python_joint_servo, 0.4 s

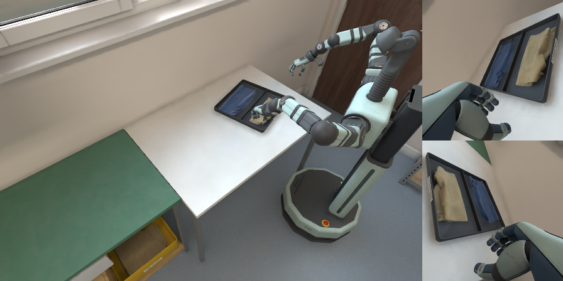R joints 163 46 16 119 25 -12 -54, 481 -245 943, 3 0 -100, 87 49 2, 32, tips 13 17 105, 18 62 105, 4 62 105, -10 62 103. L joints 157 53 29 119 37 -11 -57, 481 244 944, 2 -1 -100, -87 49 -2, 33, tips 13 -17 104, 18 -62 105, 4 -62 105, -11 -62 102. Torso joints 614. Base. Camera 149 1167 1875, 37 -54 -76, -82 -57 -1
right.servo_j([2.840, 0.795, 0.287, 2.082, 0.441, -0.216, -0.937])
right.gripper.move(0.032)
right.move_thumb(0.013, 0.017, 0.105)
right.move_index(0.018, 0.062, 0.105)
right.move_middle(0.004, 0.062, 0.105)
right.move_ring(-0.010, 0.062, 0.103)
left.servo_j([2.748, 0.933, 0.501, 2.072, 0.646, -0.197, -0.992])
left.gripper.move(0.033)
left.move_thumb(0.013, -0.017, 0.104)
left.move_index(0.018, -0.062, 0.105)
left.move_middle(0.004, -0.062, 0.105)
left.move_ring(-0.011, -0.062, 0.102)
torso.move(0.614)
base.move(0.000, 0.000, 0.000)

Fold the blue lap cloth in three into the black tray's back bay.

right.servo_j([2.867, 0.804, 0.273, 2.090, 0.456, -0.246, -0.950])
right.move_index(0.018, 0.063, 0.105)
left.servo_j([2.774, 0.947, 0.493, 2.077, 0.675, -0.226, -1.009])
left.move_thumb(0.013, -0.016, 0.104)
left.move_index(0.017, -0.062, 0.105)
left.move_ring(-0.010, -0.062, 0.102)
